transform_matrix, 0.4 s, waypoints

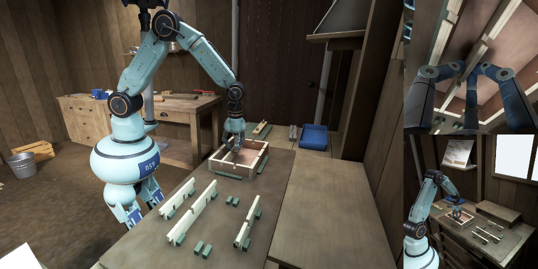R 451 124 64, -1 1 -100, 100 -5 -1, 7, tips 0 -17 146, 8 6 145, -6 6 146. Base. Camera 709 -653 451, -44 82 -36, 89 46 -5
matrix: 0.049 0.999 -0.013 0.451 0.999 -0.049 0.014 0.124 0.013 -0.013 -1.000 0.064; gripper: 0.007; thumb: 0.000 -0.017 0.146; index: 0.008 0.006 0.145; middle: -0.006 0.006 0.146
base: 0.000 0.000 0.000

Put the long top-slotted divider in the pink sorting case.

matrix: 0.048 0.997 0.068 0.455 0.998 -0.050 0.027 0.114 0.031 0.067 -0.997 0.142; gripper: 0.035; thumb: 0.000 -0.026 0.147; index: 0.021 0.012 0.147; middle: -0.021 0.013 0.146
